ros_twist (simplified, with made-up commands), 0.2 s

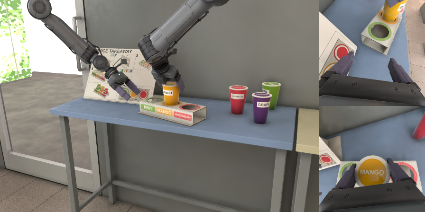R 182 -186 127, 65 17 -74, 25 -97 -1, 79. L 127 24 69, 30 -68 -67, -91 -41 0, 94. Base. Camera -711 -1023 411, 67 69 -29, 71 -70 -3

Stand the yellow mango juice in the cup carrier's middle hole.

right_twist: {linear: {x: 0.001, y: 0.002, z: -0.065}, angular: {x: 0.00, y: 0.00, z: 0.00}}
right_gripper: {position: 0.076}
left_twist: {linear: {x: 0.000, y: 0.000, z: 0.000}, angular: {x: 0.00, y: 0.00, z: 0.00}}
left_gripper: {position: 0.094}
cmd_vel: {linear: {x: 0.000, y: 0.000}, angular: {z: 0.00}}
